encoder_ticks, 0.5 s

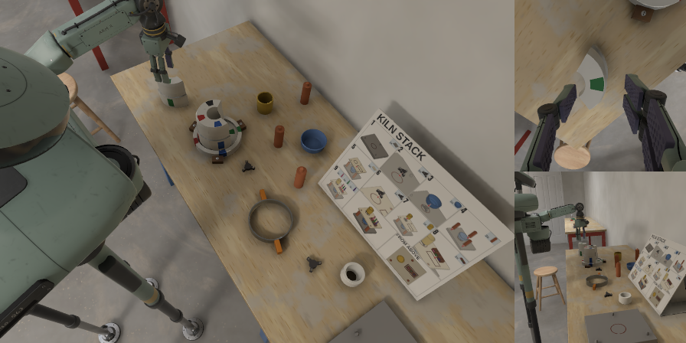R joints -88 106 74 102 -110 -102 -134, 614 257 983, -1 -1 -100, -91 -42 1, 58. Torso joints 618. Base. Camera 121 -485 1788, 41 30 -86, 62 -79 1
1050,3258,2891,3213,795,893,527,58,618,0,0,2048

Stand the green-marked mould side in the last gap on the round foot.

1046,3243,2904,3216,819,906,536,58,618,0,0,2048
